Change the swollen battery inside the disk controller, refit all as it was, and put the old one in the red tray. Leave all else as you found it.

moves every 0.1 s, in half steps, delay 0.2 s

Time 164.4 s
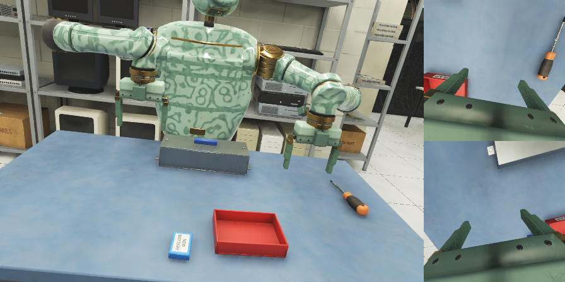C522 R460574447499600501600501500110e394521475 L579586432500600500600500501110e619544490

hold
R499500502 B496501500
B485504500
L501496504 B470507500
B457510499
R502494509 B449512499
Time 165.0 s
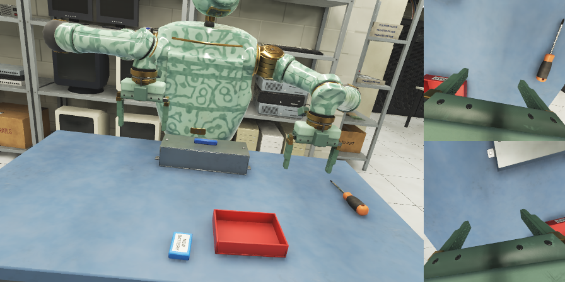C522 R462574455500600501600500500110e396521481 L581586440500600500600500501110e621544497

B446512500
B447512500
B453511499
B463509499
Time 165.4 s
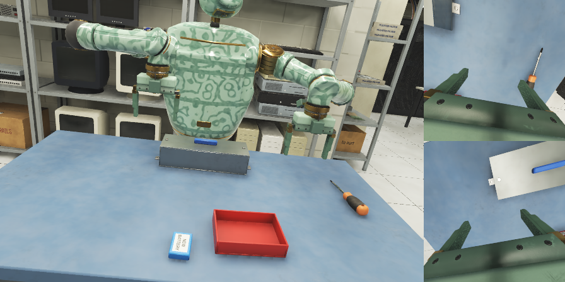C522 R467574476499600501600501500110e401521505 L585586462500600500600500500110e626544520

B476506500
B489502500
hold
hold
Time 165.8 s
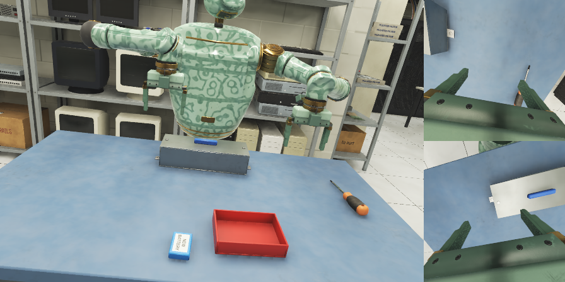C522 R470574488499600501600501499110e404521517 L588586473500600500600500500110e629544531

hold
hold
hold
hold
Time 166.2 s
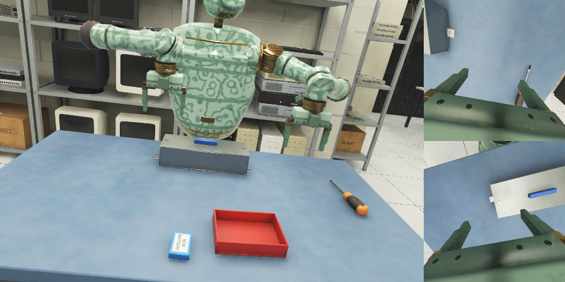C522 R470574488499600501600501499110e403521516 L588586473500600500600500500110e629544531

R500498500e499504498 L500498500e502504499
Re499508498 Le503506497
Re499510498 Le504508495
Re499510496 L499496502e504510493
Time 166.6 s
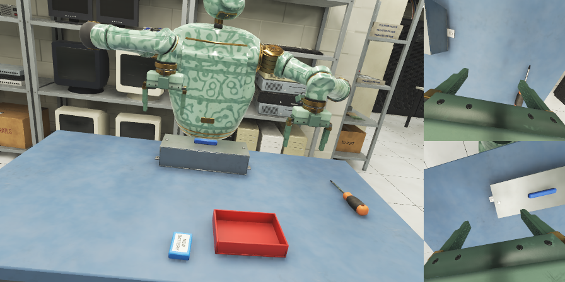C522 R470574488499600501600501499110e403522516 L588586473500600500600500500110e629545531

R499498502e497514495 Le507512492
Re498516493 Le507512492
Re498516493 Le505514489
R499496502e498518491 Le505516489
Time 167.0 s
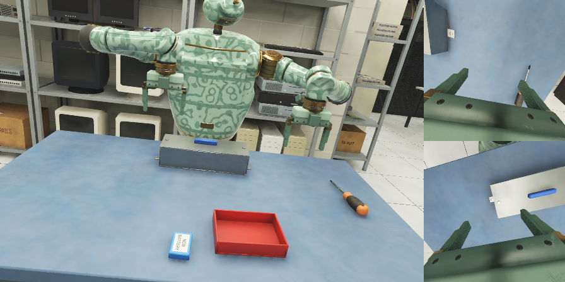C522 R470574488500600501600500499110e403525515 L588586473500600500600500500110e630548529

Re498520491 Le505516489
Re500518492 L500498500e505514489
Re500518492 Le505514489
Re500520492 Le505516489
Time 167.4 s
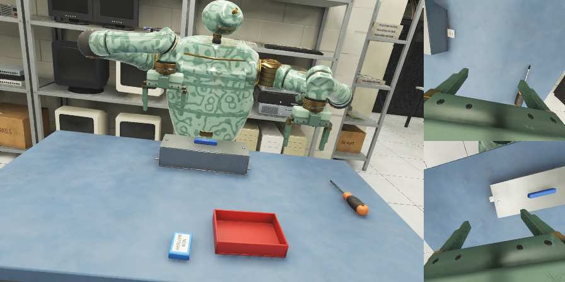C522 R470574488500600501600500499110e403529513 L588586473500600500600500500110e632551527

Re501520490 Le503516489
R499500502e500518492 Le503514489
Re500518492 L500500500e503514489
Re502518492 Le503512490
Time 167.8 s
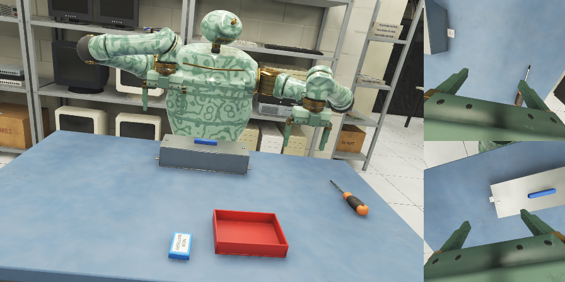C522 R470574488500600501600500499110e403533511 L588585473500600500600500500110e633555524

R500500500e502514492 Le502510492
Re502510494 L501500502e502508494
R499502502 Le501506496
hold
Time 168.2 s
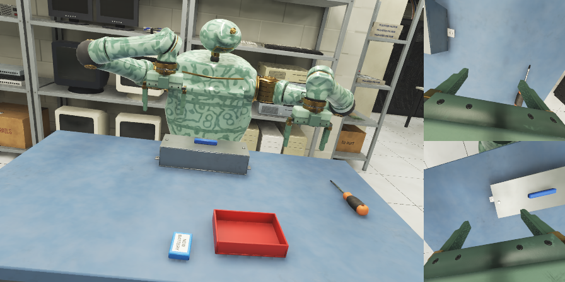C522 R470574488499600501600501499110e403536509 L588586473500600500600500500110e633557523

hold
hold
hold
hold
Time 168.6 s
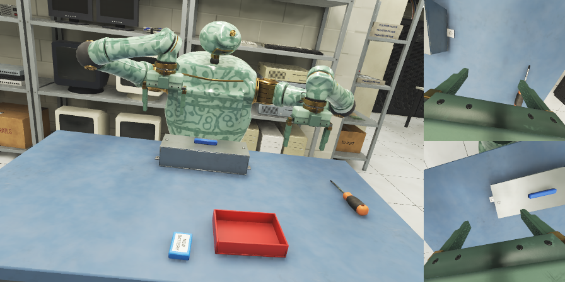C522 R470574488499600501600501499110e403537509 L588586473500600500600500500110e633557523

hold
R502496501503506497460 L517504491496498499460
R506492500507514492460 L539510476492496500460e511508514
R508486500510520486460 L560516462487496500464
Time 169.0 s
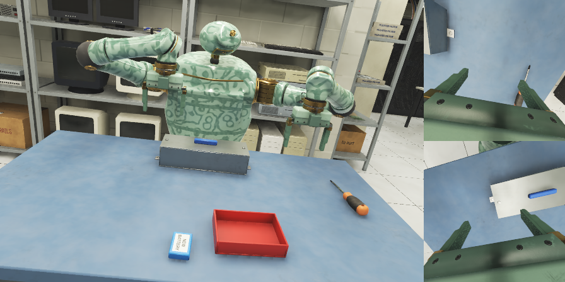C522 R470574488500600502600500497109e403537509 L589586472501600499600499501096e634558523

R510484501512526483485 L577518452484494499500
R511482499513530483500 L585520448484492499500
R511482499513530483500 L585520446482492499500
R511482499514530481500 L587520447482492497500
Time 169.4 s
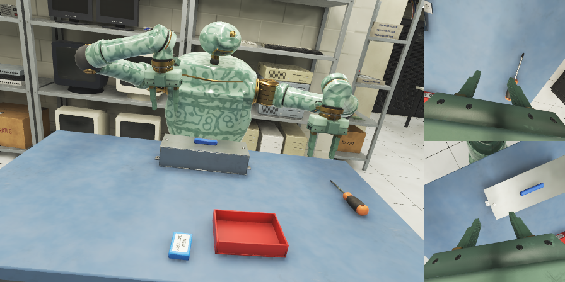C522 R472570488513599509597489478062e402541509 L605590462500599488600500505060e637563527

R511480499514530481500 L584520450482492497500
R511480499514528481500 L566516459484494497500
R513482500514528481500 L543510473488496498500
R511482497514530481500 L521504487
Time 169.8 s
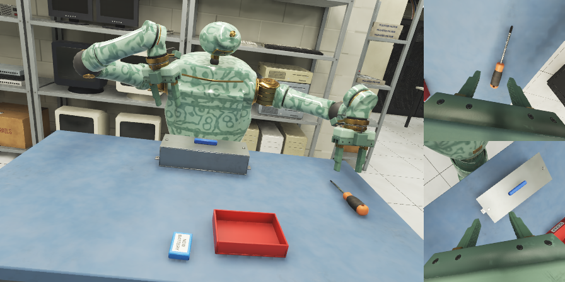C522 R475566487532594515585479452062e400545509 L623595450503597476599500511060e637568529

R511480497514530481500 L506500495
R511480497513530483500 L500498500
R511480497513530483500
R509478497512528481500
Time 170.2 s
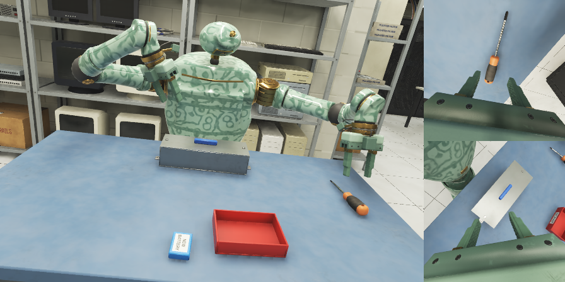C522 R477561486547587515568475432062e398550509 L625595449503597474599500512060e637568529

R509480497512528481500
R510480495514530481500
R512478495514530481500
R512478495514528481500
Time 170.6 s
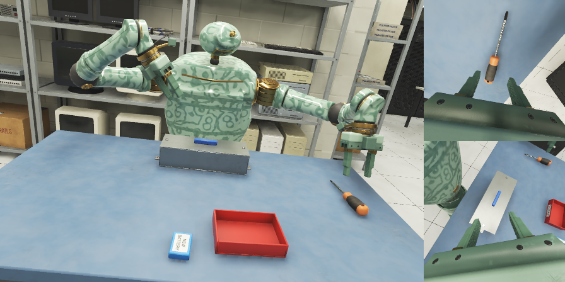C522 R479557485560579512550474418062e396555510 L625595449503597474599500512060e638568529

R510480495514528481500
R508480494514530481500
R508478494512530483500
R510478495512528483500
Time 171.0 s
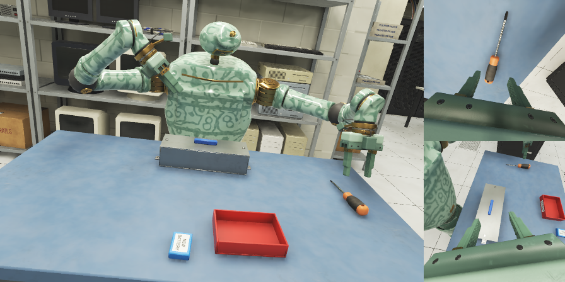C522 R482553483573569504526478406062e394560512 L625595449503597474599500512060e638568529

R510480495514528481500
R506482495511522484500
R503488497507514490500
R502494499504508495500
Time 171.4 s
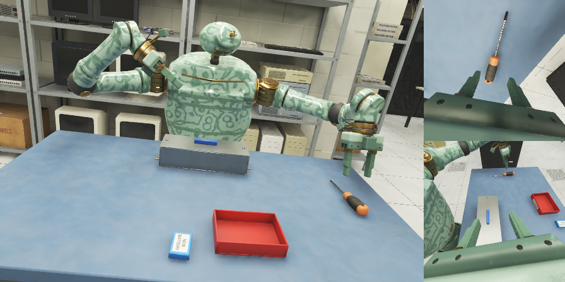C522 R484549482581559494505484401062e392563514 L625595449503597474599500512060e637568529

hold
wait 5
L499498502
hold
L500498500
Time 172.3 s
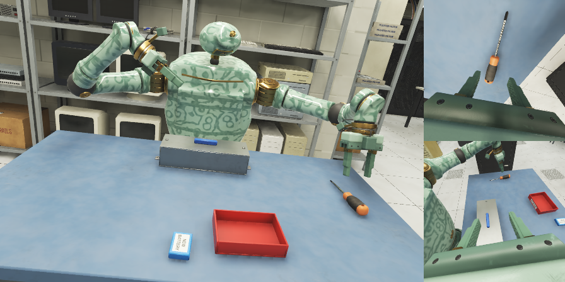C522 R484548482582557492501486401062e392563514 L625595449503597474599500512060e638568529

hold
L498508501
L496524501
L496542501
L496556501500502500500
L498558499
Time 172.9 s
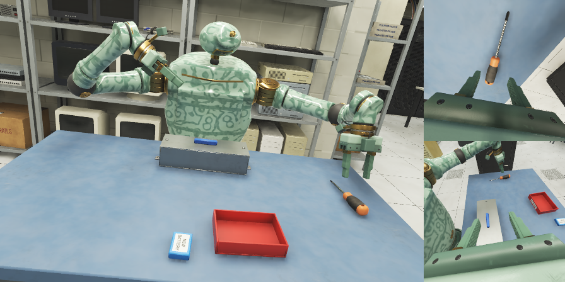C522 R484548482582557492501486401062e392563514 L624599449503597474599500512060e638570530

L500552500
L499542502
L499536502
L499524502
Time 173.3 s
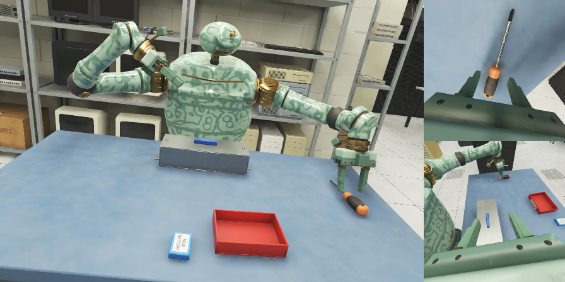C522 R484548482582557492501486401062e392563514 L624612449503597474599500511060e638574532

L500510500
hold
hold
L499498502500500500460
